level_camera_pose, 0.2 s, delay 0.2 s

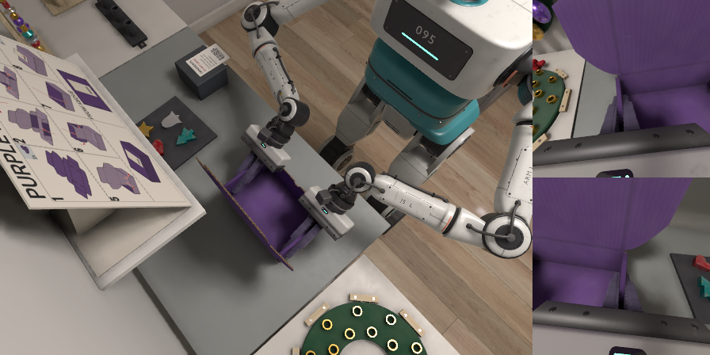R -88 935 399, -59 65 -48, -64 -1 77, 9. L 54 930 224, -58 66 -47, -63 0 77, 9. Base. Camera 1767, 0 91 41, 100 0 0
R478734350441565452436499577009 L514733306442566453437500577009 B500500500

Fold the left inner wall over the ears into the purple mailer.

R479734349442565452436499576000 L513733306441566454437499578004 B498500500
